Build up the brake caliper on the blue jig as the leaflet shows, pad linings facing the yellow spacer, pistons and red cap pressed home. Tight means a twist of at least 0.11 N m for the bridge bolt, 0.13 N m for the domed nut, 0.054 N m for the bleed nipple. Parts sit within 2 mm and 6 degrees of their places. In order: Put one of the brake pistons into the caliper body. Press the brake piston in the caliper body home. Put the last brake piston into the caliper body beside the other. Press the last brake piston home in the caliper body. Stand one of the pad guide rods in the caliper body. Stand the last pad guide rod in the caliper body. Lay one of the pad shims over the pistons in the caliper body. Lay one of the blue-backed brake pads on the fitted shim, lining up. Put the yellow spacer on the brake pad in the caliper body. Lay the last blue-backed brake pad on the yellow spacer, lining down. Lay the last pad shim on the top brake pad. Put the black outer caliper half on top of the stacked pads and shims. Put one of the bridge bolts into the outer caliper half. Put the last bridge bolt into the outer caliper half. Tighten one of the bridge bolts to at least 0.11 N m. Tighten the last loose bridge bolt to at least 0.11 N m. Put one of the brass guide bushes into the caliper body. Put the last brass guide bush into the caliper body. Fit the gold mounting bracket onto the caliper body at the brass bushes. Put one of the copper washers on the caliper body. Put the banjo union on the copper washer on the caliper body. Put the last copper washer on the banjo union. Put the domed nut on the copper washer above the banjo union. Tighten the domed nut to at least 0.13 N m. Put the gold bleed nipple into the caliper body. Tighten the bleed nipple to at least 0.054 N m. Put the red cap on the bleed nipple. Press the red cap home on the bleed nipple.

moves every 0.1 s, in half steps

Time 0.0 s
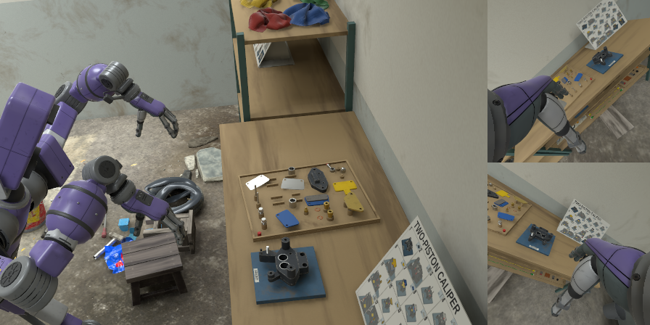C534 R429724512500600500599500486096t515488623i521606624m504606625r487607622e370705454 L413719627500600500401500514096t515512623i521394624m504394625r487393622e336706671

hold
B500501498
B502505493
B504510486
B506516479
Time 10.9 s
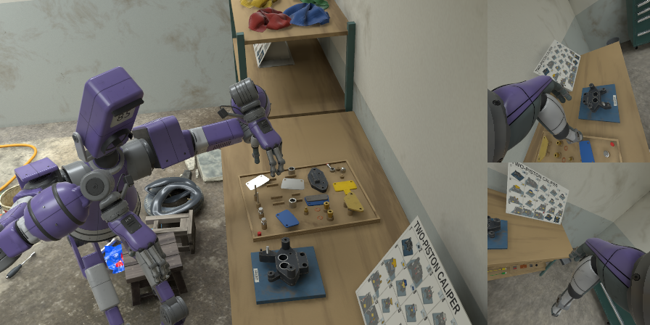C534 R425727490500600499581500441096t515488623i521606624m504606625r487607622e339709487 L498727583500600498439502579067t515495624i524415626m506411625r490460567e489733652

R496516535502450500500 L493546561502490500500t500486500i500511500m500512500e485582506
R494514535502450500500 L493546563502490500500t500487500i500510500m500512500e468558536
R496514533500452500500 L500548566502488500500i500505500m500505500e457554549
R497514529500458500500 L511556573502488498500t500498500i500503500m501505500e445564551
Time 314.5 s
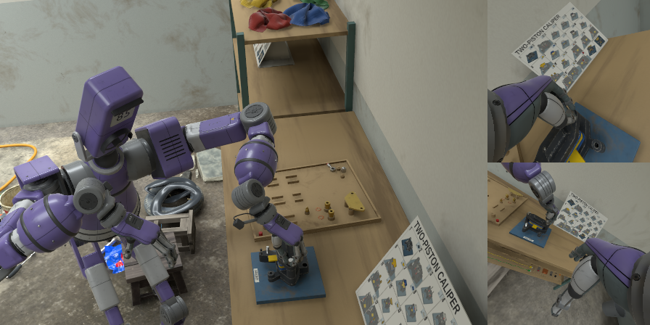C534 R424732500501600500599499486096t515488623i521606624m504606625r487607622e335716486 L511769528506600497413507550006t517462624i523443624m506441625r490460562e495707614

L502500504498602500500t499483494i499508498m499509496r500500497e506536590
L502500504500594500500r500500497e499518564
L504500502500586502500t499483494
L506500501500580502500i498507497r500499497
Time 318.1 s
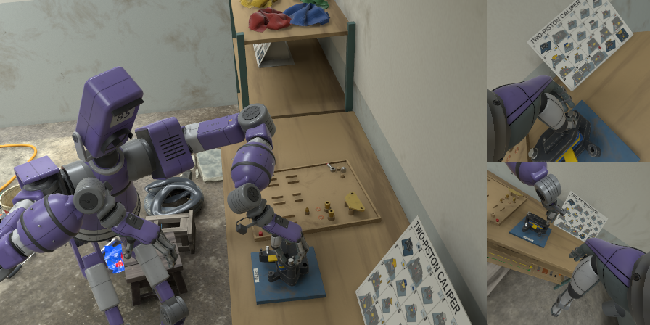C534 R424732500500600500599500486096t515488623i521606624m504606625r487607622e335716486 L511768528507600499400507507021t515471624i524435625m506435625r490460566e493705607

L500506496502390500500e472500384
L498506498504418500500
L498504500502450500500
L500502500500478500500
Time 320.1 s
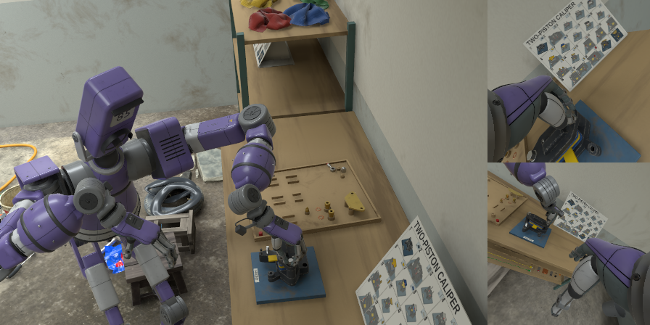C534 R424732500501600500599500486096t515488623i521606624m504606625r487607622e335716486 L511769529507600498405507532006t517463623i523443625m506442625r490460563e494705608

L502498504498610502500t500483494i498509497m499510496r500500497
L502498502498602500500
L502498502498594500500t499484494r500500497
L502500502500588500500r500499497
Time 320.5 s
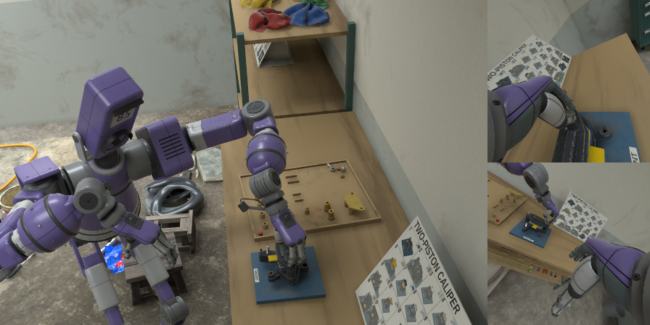C534 R424732500501600500599499486096t515488623i521606624m504606625r487607622e335716486 L511769529503600494450506586005t517463624i523443625m505443625r490460560e495711626

L502500502500582500500
L504498500500576500500r500499497
L504498500500576500500
L504498500500578500500e509534475
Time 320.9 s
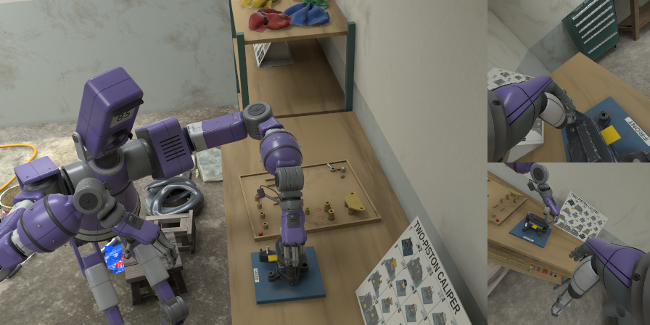C534 R424732500501600500599500486096t515488623i521606624m504606625r487607622e335716486 L511769529500600494502506600005t517463624i523443625m505443625r490459557e496714628

L504498500498578500500t498484494r500499499
L504498498498590500500
L504498498500600500500
L504498496500608500500
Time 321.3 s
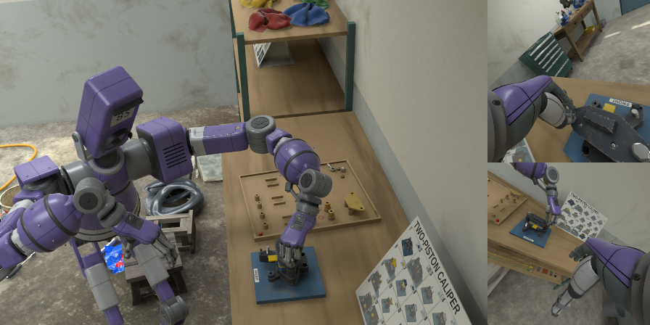C534 R424732500500600500599500486096t515488623i521606624m504606625r487607622e335716486 L512769529495600495562507578005t517462624i523443625m505443625r490458556e497719615

L504498496500604500500
L502498496500576500500t496485494r500499500
L500498496500538500500
hold
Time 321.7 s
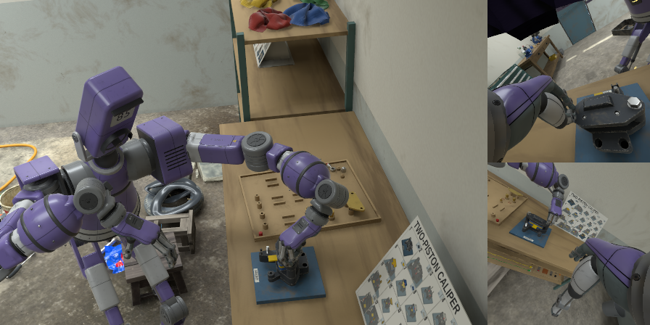C534 R424732500500600500599500486096t515488623i521606624m504606625r487607622e335716486 L512769529493600496589508544004t517462624i523443626m505443625r490457556e494721595

hold
Lt495486494
L498494496t498493498i500505499m501504498
L498492496502494500500t501500500i500499500m500499500
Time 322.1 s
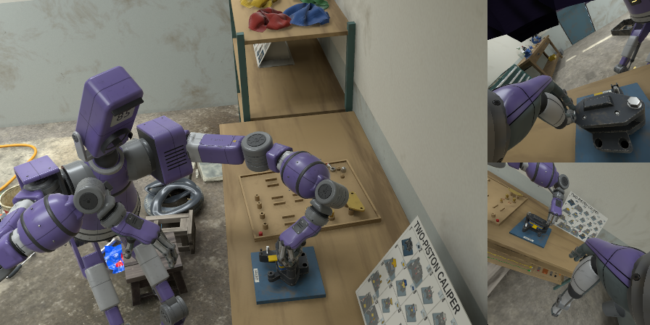C534 R424732500500600500599500486096t515488623i521606624m504606625r487607622e335716486 L512769529493600496589508545005t516463624i524443626m505443626r490457556e494721594

L498490498502462500500t500501500
L498490500502426498500t500501500i499498500m499498500
L496494504502400500500t500500499i499499499m500497500
L496498504500394500500t500502499i499498499m500496500
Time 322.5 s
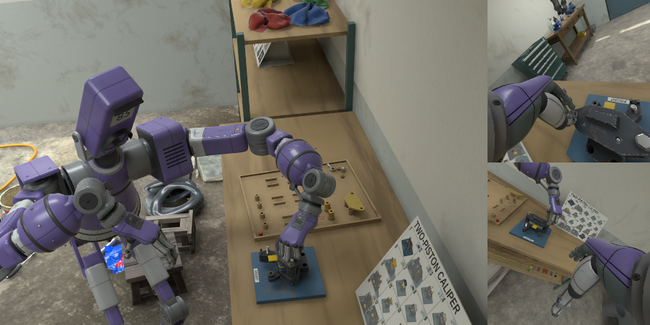C534 R424732500500600500599500486096t515488623i521606624m504606625r487607622e335716486 L512767529497600495554506584011t516466624i523440626m505440625r490457556e497719612

L496498502498396500500t500505500i500494499m501494500r500502504
L494498501498410500500t499506500r500503506
L496500498498422500500t499504501i501497500m501497500r500503507
L496500498500426500500r500501506e493480527
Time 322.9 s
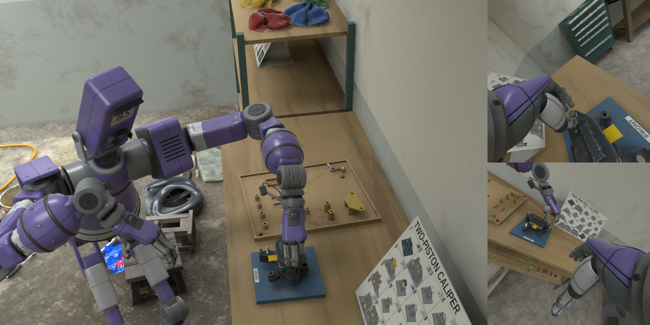C534 R424732500500600500599500486096t515488623i521606624m504606625r487607622e335716486 L512767529501600493494507600022t516471624i524434625m506435625r490460563e496714627

L498500500500424502500
L498500500500426502500i500501500
L498500498500422500500r500500501e500486480
L500500496500410498500r500500501e503494459
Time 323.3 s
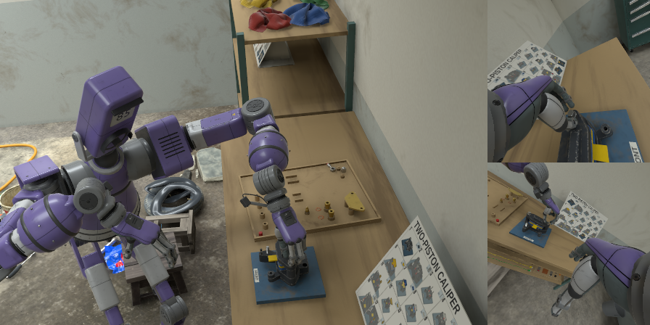C534 R424732500500600500599500486096t515488623i521606624m504606625r487607622e335716486 L511767529503600495444506583021t515471625i524435625m506435625r490460565e495710628

L500500496500396498500
L500500496500386500500
L500502496500382500500e489476387
L502504496502380500500
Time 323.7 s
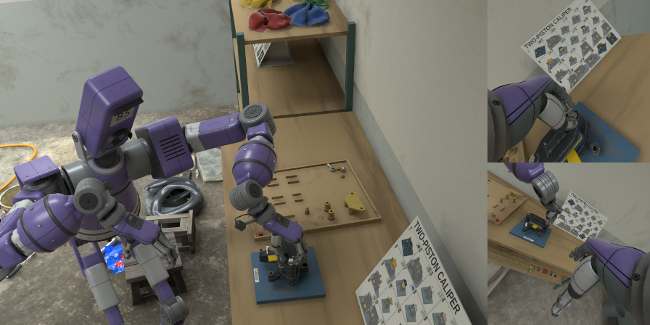C534 R424732500500600500599500486096t515488623i521606624m504606625r487607622e335716486 L511768528506600498402506517021t515471625i524435625m506435625r490460566e494706611

L500506496502380500500e475502372
L500504496502402498500
L498506498502434500500
L498502500502466500500
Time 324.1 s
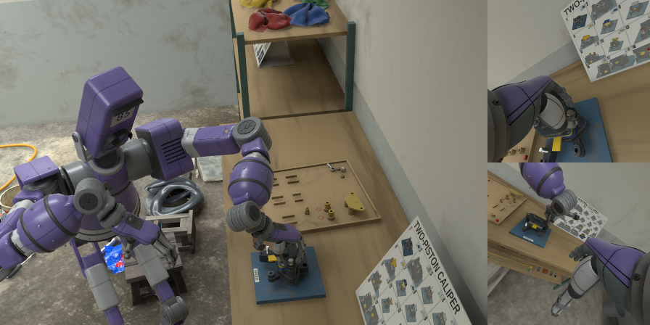C534 R424732500500600500599500486096t515488623i521606624m504606625r487607622e335716486 L511768528506600503409507458021t515471625i524435625m506435625r490460566e490707591

L498500500500488500500
L500500500
hold
Lt500498500i500501500m500502500
L500502502502500502500t500494500i500504500m500505500
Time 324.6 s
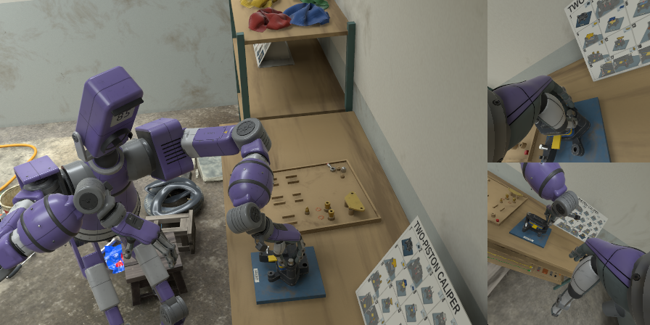C534 R424732500500600500599500486096t515488623i521606624m504606625r487607622e335716486 L511768528506600503410507456021t515471625i524436625m506436625r490460566e489707589

L502502502
Lt499495500i500504500m500505500
Lt499495500i500504500m500505500
Li500504500
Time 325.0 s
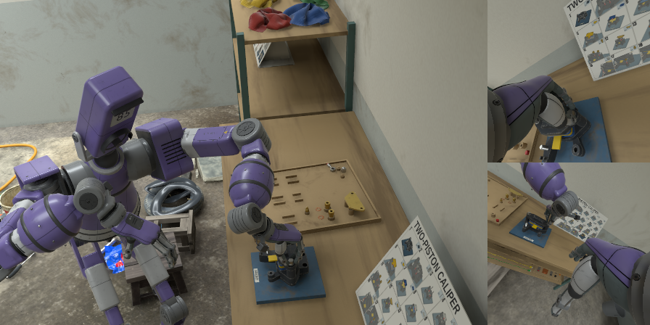C534 R424732500500600500599500486096t515488623i521606624m504606625r487607622e335716486 L511769528506600503410507456010t515466625i524440625m506441626r490460566e489707589

L500500500500504500500t500498499i499500500m500502499
L500502500500536500500t501492497i499502499m500504497r500500499
L500502502500576500500t501486495i499505498m500507496r500500497
L500500504498602500500t502482493i499507497m500509496
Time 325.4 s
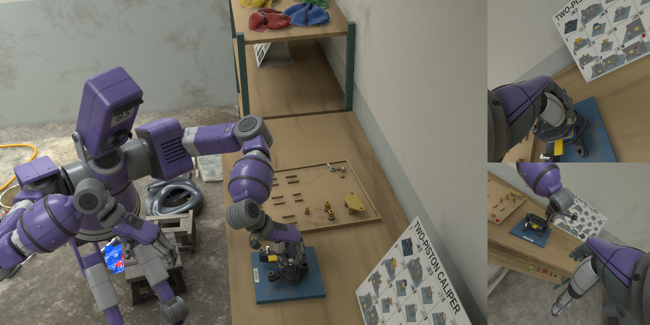C534 R424732499501600500599500486096t515488623i521606624m504606625r487607622e335716486 L511769528506600502402507481007t516464624i523442625m506441625r490460565e491706596

L500500504498608500500t501481492i499507497m500510495r500500497
L500500504500610502500t500481493r500500497e522528616
L502500504500610502500t499482493
L504498502498604500500t498483494r500500497
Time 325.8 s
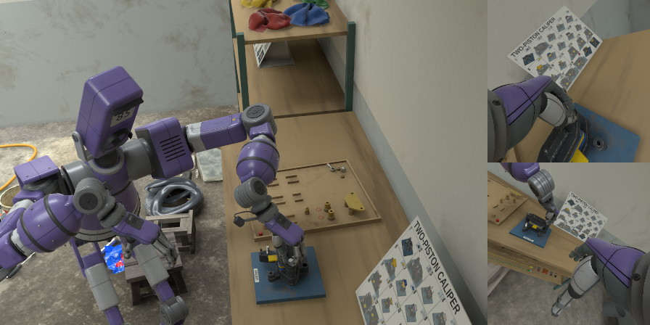C534 R424732500501600500599500486096t515488623i521606624m504606625r487607622e335716486 L511769529505600498417505555006t518462624i523442624m507441625r490460561e496710618

L502500502498598500500
L502500502498592500500r500499497e497508543
L504500502498582502500
L504500502498578500500
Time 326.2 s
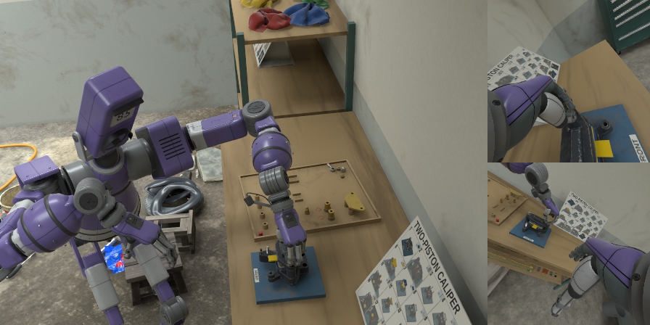C534 R424732500500600500599500486096t515488623i521606624m504606625r487607622e335716486 L511769529501600495467506594006t517462624i523442624m507441625r490459558e495712628

L504498500500576500500m499511495r500499498
L504498500500576500500
L504498500498580500500
L504498498498588500500t497484494r500499499
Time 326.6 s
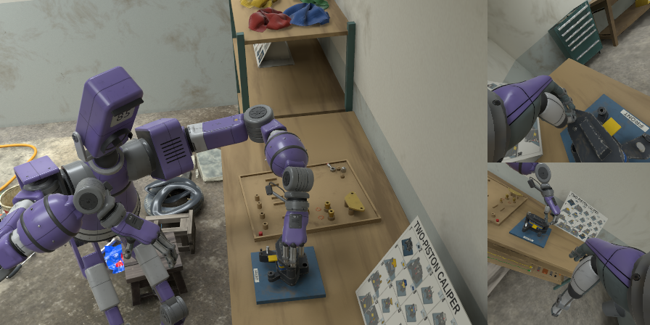C534 R424732500500600500599500486096t515488623i521606624m504606625r487607622e335716486 L512769529498600494520506598006t517462624i523442624m506441626r490458556e496716624

L504498498498602500500
L504498496498606500500
L504498496498604500500e482524363
L502498496500582500500
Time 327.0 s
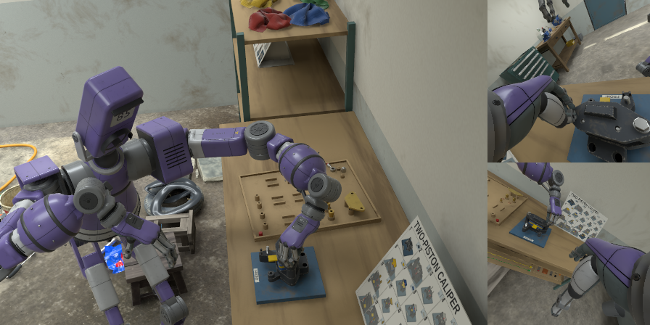C534 R424732500500600500599500486096t515488623i521606624m504606625r487607622e335716486 L512769529494600496579507561006t518462624i524441625m506441626r490457556e496720603

L500498498500546500500
Lt495485494m499512494
hold
L498498498502500500500
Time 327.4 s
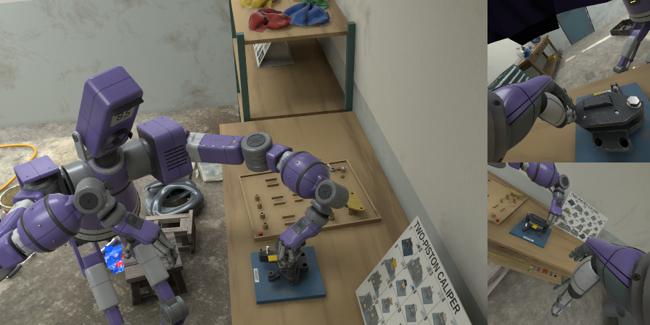C534 R424732500500600500599500486096t515488623i521606624m504606625r487607622e335716486 L512769529493600496590507544006t518462624i523441625m506441626r490457556e494721594

Lt497491497i499504499m500507497
L500494498t500499500i500501500m500501500
L500492498502482500500t500501500i500499500m500499500
L498492500502446500500t500501500i500498500m500498500
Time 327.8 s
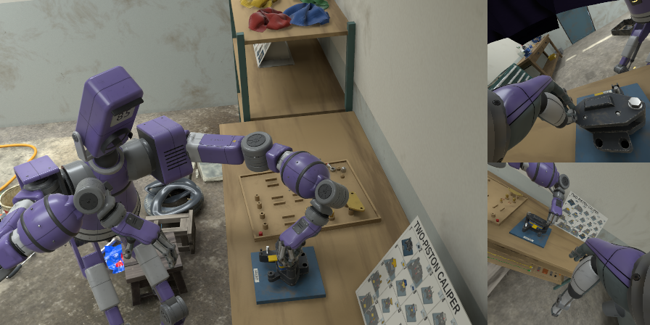C534 R424732500500600500599500486096t515488623i521606624m504606625r487607622e335716486 L512768528494600497587507548009t518464625i524440625m506441626r490457556e494721595

L498492504502418500500t499501500i500498500m500497500
L498494504500400500500t500501499i500497500m500496500
L496498502500394500500t499505500i500495500m500495500r500501503
L494500503498400500500t498506500i500495500r500502506
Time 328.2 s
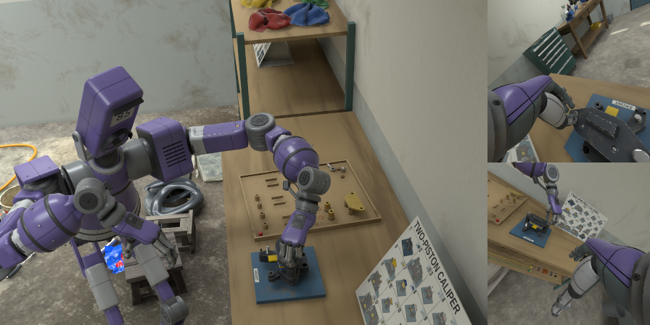C534 R424732500500600500599500486096t515488623i521606624m504606625r487607622e335716486 L512767529497600495540506591014t518466624i524437625m506437626r490457556e497717619

L494500501498414498500i500497500m500498499r500502508
L496500500498420498500i500501500r500502506
L498500498500422500500t499501500r500501504e493476523
L498500500500424502500r500500503
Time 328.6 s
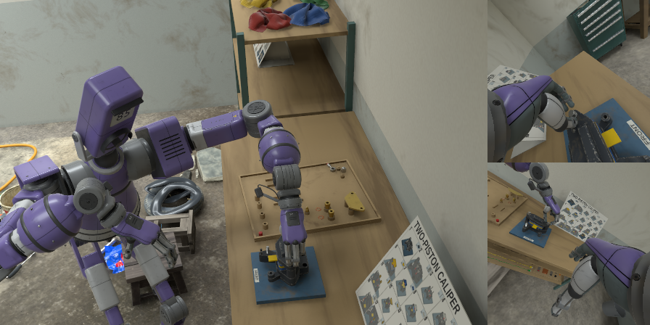C534 R424732500500600500599500486096t515488623i521606624m504606625r487607622e335716486 L511768529501600494483506598021t516471624i524435625m506435625r490460564e495712629

L498500498500422500500
L500500498500418500500e501490474
L500500496500404498500e502490451
L500500496500392498500
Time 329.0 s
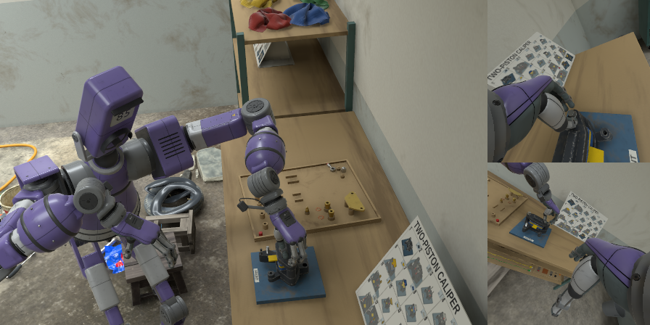C534 R424732500500600500599500486096t515488623i521606624m504606625r487607622e335716486 L511768529504600496430506572021t516471624i524436625m506435625r490460566e495709624

L499498494500386498500e492470396
L502502496502380500500e488486381
L500506496502378500500
L500508498502386500500
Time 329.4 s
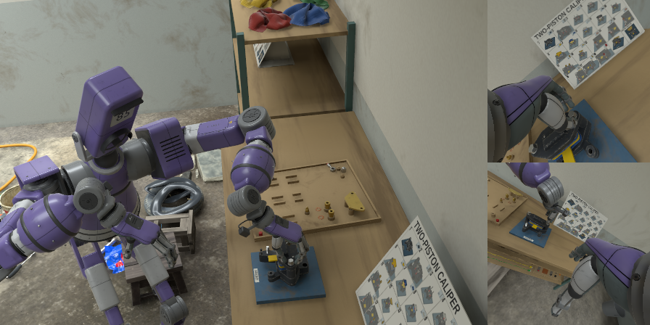C534 R424732500500600500599500486096t515488623i521606624m504606625r487607622e335716486 L511768528506600500400506498021t516471624i524436625m506435625r490460566e493706602

L498504496502416498500
L498504498502448500500
L498502500502476500500
hold
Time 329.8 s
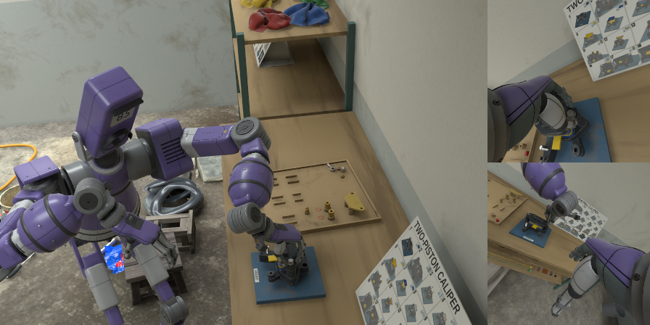C534 R424732500500600500599500486096t515488623i521606624m504606625r487607622e335716486 L511769528506600503410507456021t516471624i524436625m506435625r490460566e489706589

L500500500
hold
Lt499496500i500503500m500503500
Lt499495500i500504500m500504500
L500500498498500500500i500504500m500504500
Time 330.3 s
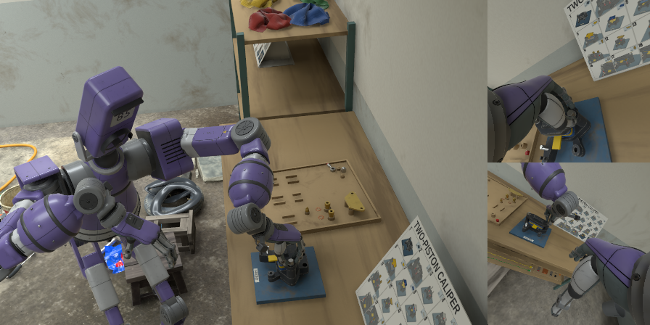C534 R424732500500600500599500486096t515488623i521606624m504606625r487607622e335716486 L511769528506600504410507456014t515467624i524438625m506438625r490460566e489706589

Lt500495500i500504500m500504500
L500500500t500495500i500504500m500504500
Li500504500m500504500
L500500502500514500500t501496498i500501499m500502499
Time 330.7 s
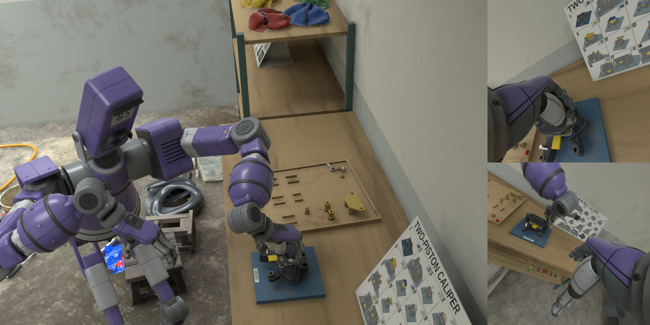C534 R424732500500600500599500486096t515488623i521606624m504606625r487607622e335716486 L511769528506600503410507457009t515465625i524442625m506440626r490460566e489706589

L500502502500552500500t501488495i499504498m500505497r500500498
L500502504500588500500t502481492i498507497m500508496r500500497e528502589
L500500504498606500500t501480492
L502500504500610502500t501482493r500500497
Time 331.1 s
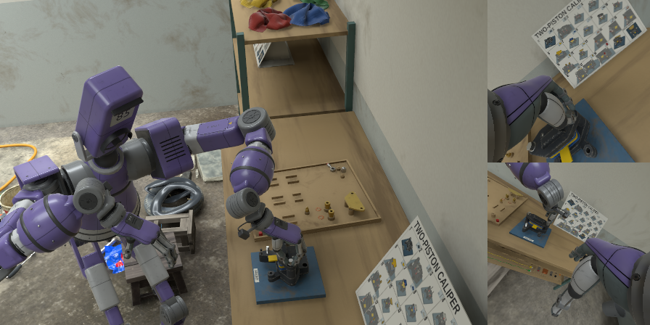C534 R424732500501600500599499486096t515488623i521606624m504606625r487607622e335716486 L511769528506600499402507517006t516463624i523443625m506441625r490460563e493706604

L502500504500610500500r500500497
L502500504498608500500t500482493
L504500504498604500500r500500497
L504500504500600502500
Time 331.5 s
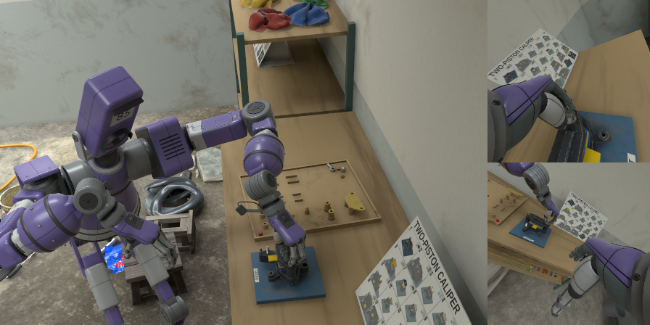C534 R424732500501600500599500486096t515488623i521606624m504606625r487607622e335716486 L511769529504600495440506580006t516463624i523442625m506441625r490459560e495711624

L504500502500590500500
L506500501498580500500i499507497m499508496r500499497
L506500501498576500500
L506500499498576500500
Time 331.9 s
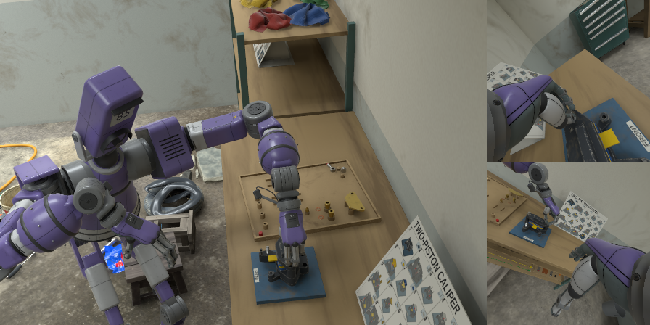C534 R424732500501600500599499486096t515488623i521606624m504606625r487607622e335716486 L511769529501600494494506600006t516463624i524443624m506441624r490459557e495714629

L506498499498578500500
L506498497498582502500t498483494r500498499
L505498495498594502500
L505498495498604500500
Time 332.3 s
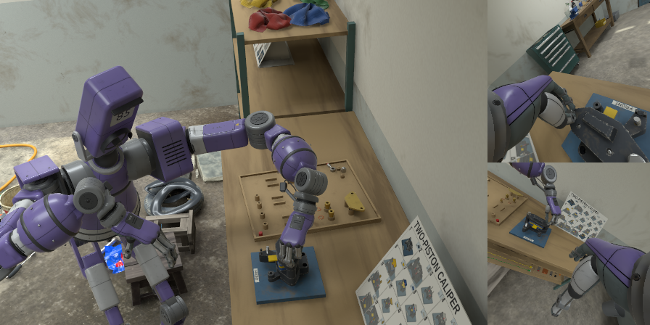C534 R424732500501600500599500486096t515488623i521606624m504606625r487607622e335716486 L512769529496600494553507585006t516463624i524442624m506441624r490457556e497717619

Re500498500 L505498493498604500500e491524370
L503498494500596500500
L501498494500562502500
L499498494500528502500
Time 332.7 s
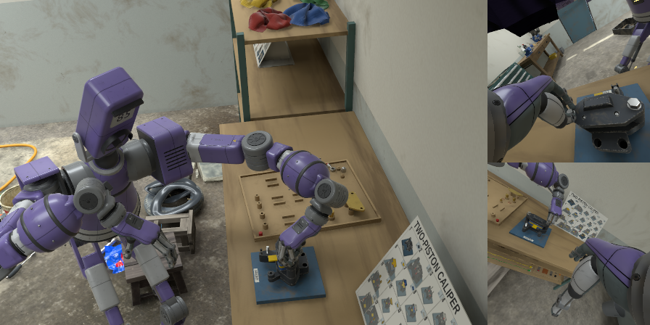C534 R424732500500600500599500486096t515488623i521606624m504606625r487607622e335716486 L512769529493600497589507545006t517462624i524442625m506441624r490457556e494721595

hold
hold
L500496496500498500500t497487495i498506498m500507497
L500492496500492500500t499495498i499502499m500503499
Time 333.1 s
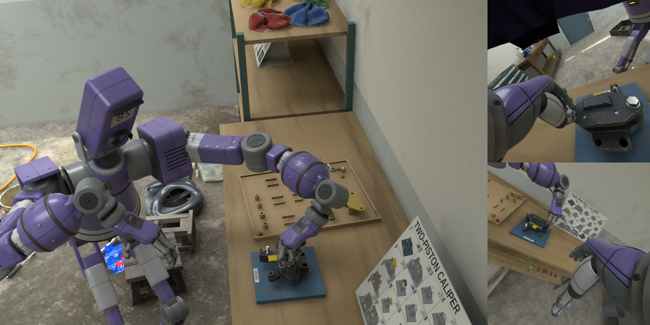C534 R424732500500600500599500486096t515488623i521606624m504606625r487607622e335716486 L512769529494600497590507544006t516462624i524441625m506441624r490457556e493721593

L500490496500460500500t500501500i500499500m500499500
L498490498500426500500t500501500m500499500
L498492502500404500500t500501500i500499500m500497500
L496496502500396500500t500501500i500498500m500497500
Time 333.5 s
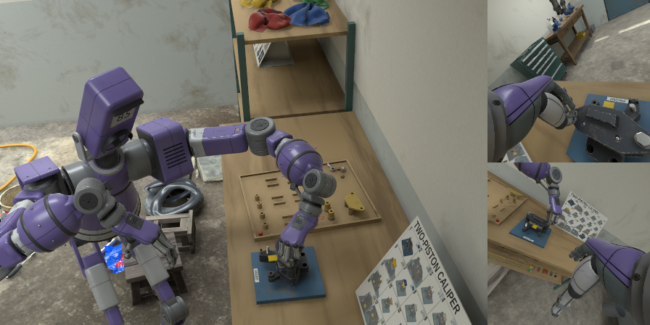C534 R424732500501600500599500486096t515488623i521606624m504606625r487607622e335716486 L512768529497600495556506583010t517465624i524440625m506439625r490457556e497718611

L496498500498398502500t500503500i500496500m500496500
L496498500496408502500i500496500m500499500
L496500500498420500500t500503500i500499500m500499500
L496500498500426500500t499503500r500502504
